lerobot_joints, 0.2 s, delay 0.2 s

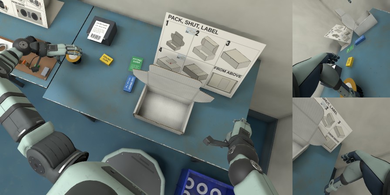R joints 165 25 22 132 32 1 -4, 450 -195 1068, 0 0 -100, 100 0 0, 81, tips 13 -10 103, 18 89 104, 3 90 105, -11 90 102. L joints 140 74 -33 64 -57 -50 -72, 383 547 908, 23 -22 -95, -71 63 -31, 81, tips 13 19 99, 18 -97 99, 3 -98 100, -11 -98 97. Torso joints 745. Base. Camera 211 -21 1777, 24 18 -95, 58 -82 -1
{"right_j1.pos": 164.5, "right_j2.pos": 24.7, "right_j3.pos": 22.4, "right_j4.pos": 132.4, "right_j5.pos": 32.5, "right_j6.pos": 1.2, "right_j7.pos": -4.3, "right_grip.pos": 100, "right_thumb_x.pos": 12.5, "right_thumb_y.pos": -10.3, "right_thumb_z.pos": 103.3, "right_index_x.pos": 17.8, "right_index_y.pos": 89.0, "right_index_z.pos": 104.3, "right_middle_x.pos": 3.3, "right_middle_y.pos": 89.6, "right_middle_z.pos": 105.3, "right_ring_x.pos": -10.6, "right_ring_y.pos": 89.9, "right_ring_z.pos": 102.2, "left_j1.pos": 139.7, "left_j2.pos": 74.5, "left_j3.pos": -32.5, "left_j4.pos": 64.4, "left_j5.pos": -57.4, "left_j6.pos": -49.8, "left_j7.pos": -72.4, "left_grip.pos": 100, "left_thumb_x.pos": 13.1, "left_thumb_y.pos": 18.6, "left_thumb_z.pos": 98.9, "left_index_x.pos": 17.7, "left_index_y.pos": -96.9, "left_index_z.pos": 99.4, "left_middle_x.pos": 3.3, "left_middle_y.pos": -98.1, "left_middle_z.pos": 100.3, "left_ring_x.pos": -10.6, "left_ring_y.pos": -98.0, "left_ring_z.pos": 97.3, "t1.pos": 745.0, "forward.pos": 0.0, "left.pos": 0.0, "turn_left.pos": 0.0}

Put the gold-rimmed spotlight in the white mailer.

{"right_j1.pos": 164.5, "right_j2.pos": 24.8, "right_j3.pos": 22.3, "right_j4.pos": 132.4, "right_j5.pos": 32.5, "right_j6.pos": 1.2, "right_j7.pos": -4.3, "right_grip.pos": 100, "right_thumb_x.pos": 12.5, "right_thumb_y.pos": -10.3, "right_thumb_z.pos": 103.3, "right_index_x.pos": 17.8, "right_index_y.pos": 89.0, "right_index_z.pos": 104.3, "right_middle_x.pos": 3.3, "right_middle_y.pos": 89.6, "right_middle_z.pos": 105.3, "right_ring_x.pos": -10.6, "right_ring_y.pos": 89.9, "right_ring_z.pos": 102.2, "left_j1.pos": 138.0, "left_j2.pos": 76.3, "left_j3.pos": -26.3, "left_j4.pos": 60.9, "left_j5.pos": -49.2, "left_j6.pos": -44.1, "left_j7.pos": -69.2, "left_grip.pos": 100, "left_thumb_x.pos": 13.0, "left_thumb_y.pos": 18.8, "left_thumb_z.pos": 98.8, "left_index_x.pos": 17.7, "left_index_y.pos": -97.0, "left_index_z.pos": 98.9, "left_middle_x.pos": 3.3, "left_middle_y.pos": -97.8, "left_middle_z.pos": 99.9, "left_ring_x.pos": -10.6, "left_ring_y.pos": -98.4, "left_ring_z.pos": 97.7, "t1.pos": 745.0, "forward.pos": -0.1, "left.pos": 0.0, "turn_left.pos": 0.0}
